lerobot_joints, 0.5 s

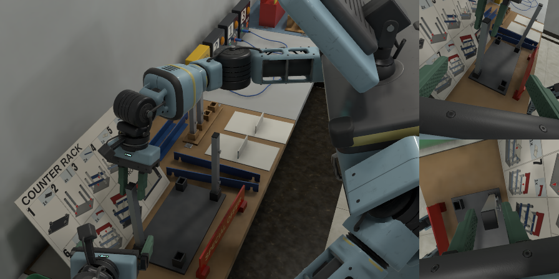R joints 107 -3 -83 55 -91 80 -18, 576 92 225, 7 26 -96, 97 -25 0, 36. L joints 63 32 -6 76 -80 101 -64, 551 266 264, 5 -91 -40, -100 -5 -1, 110. Torso joints 466. Base. Camera 294 826 986, 10 -78 -62, -99 -13 -1
{"right_j1.pos": 107.4, "right_j2.pos": -2.9, "right_j3.pos": -82.8, "right_j4.pos": 55.3, "right_j5.pos": -90.7, "right_j6.pos": 80.2, "right_j7.pos": -17.7, "right_grip.pos": 32, "left_j1.pos": 62.9, "left_j2.pos": 32.2, "left_j3.pos": -6.1, "left_j4.pos": 75.9, "left_j5.pos": -80.0, "left_j6.pos": 101.0, "left_j7.pos": -63.6, "left_grip.pos": 100, "t1.pos": 466.1, "forward.pos": 0.0, "left.pos": 0.0, "turn_left.pos": 0.0}

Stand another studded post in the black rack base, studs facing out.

{"right_j1.pos": 110.5, "right_j2.pos": 9.1, "right_j3.pos": -81.4, "right_j4.pos": 71.1, "right_j5.pos": -90.1, "right_j6.pos": 83.5, "right_j7.pos": -4.7, "right_grip.pos": 35, "left_j1.pos": 62.8, "left_j2.pos": 32.2, "left_j3.pos": -6.1, "left_j4.pos": 75.9, "left_j5.pos": -80.0, "left_j6.pos": 101.0, "left_j7.pos": -63.6, "left_grip.pos": 100, "t1.pos": 466.1, "forward.pos": -0.2, "left.pos": -0.1, "turn_left.pos": 0.0}
